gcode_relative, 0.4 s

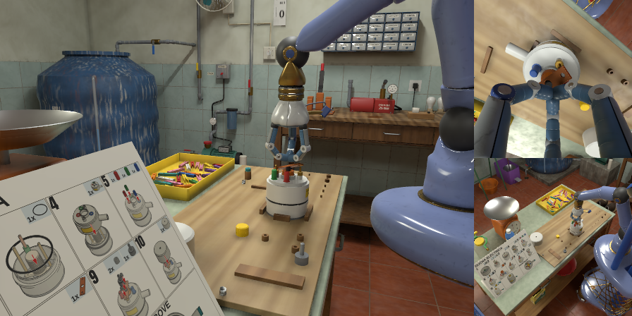R 401 186 153, 2 -6 -100, -37 93 -6, 0, tips 0 -8 133, 5 3 134, -7 4 134. Base. Camera -24 927 371, 60 -76 -25, -78 -62 1

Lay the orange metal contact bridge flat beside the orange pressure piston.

G91 G1 X2.3 Y-1.4 Z1.2 A4.6 B7.5 C-6.4 S31.6
M100 (thumb) 0.0 -21.6 2.5
M100 (index) 20.9 12.5 1.7
M100 (middle) -20.2 11.6 2.1
